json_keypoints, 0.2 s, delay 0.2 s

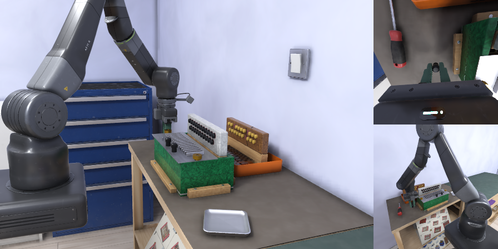R 470 236 56, 0 0 -100, 1 -100 0, 17. Base. Camera 161 -893 387, 32 92 -23, 95 -32 1
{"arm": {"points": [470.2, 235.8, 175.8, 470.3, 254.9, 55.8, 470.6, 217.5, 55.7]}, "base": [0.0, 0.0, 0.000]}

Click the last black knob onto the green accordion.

{"arm": {"points": [454.4, 191.1, 271.1, 454.2, 201.4, 151.1, 454.4, 181.0, 151.1]}}
